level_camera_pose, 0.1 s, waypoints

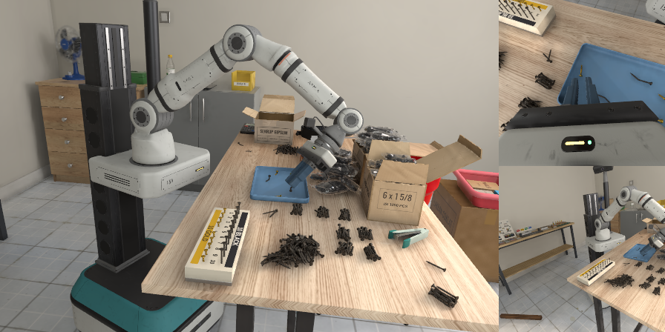R 132 366 935, -66 71 -25, -35 0 94, 13. Base. Camera 412, 1 33 94, 100 -4 0
R533592484434571475465500594013 B500500500

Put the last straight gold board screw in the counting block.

R529593483434571476467500594013 B499500500
